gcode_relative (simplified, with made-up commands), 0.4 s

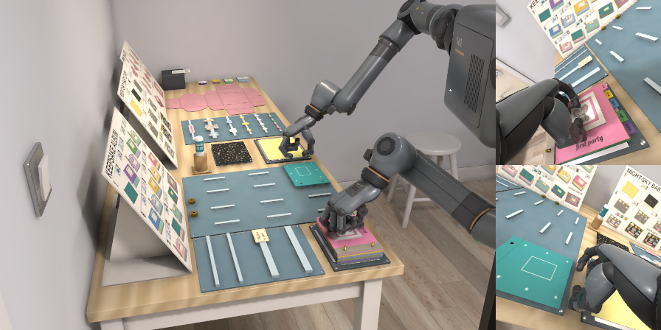R 469 -381 23, -5 20 -98, 99 11 -3, 16, tips 17 24 107, 26 69 109, 6 44 74, -13 40 66. L 374 60 27, 0 0 -100, -92 -38 0, 9, tips 17 -28 106, 26 -64 108, 6 -44 75, -13 -41 67. Base. Camera 515 1028 649, 7 -90 -42, -100 -6 -3

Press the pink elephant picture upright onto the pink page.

T1 G91 G1 X0.0 Y0.0 Z0.0 A0.0 B0.0 C0.0 S16.0
T2 G91 G1 X0.2 Y-2.9 Z13.7 A-0.2 B0.0 C0.0 S11.8
T2 M100 (thumb) 0.0 0.8 1.5
T2 M100 (index) -0.1 -1.1 1.0
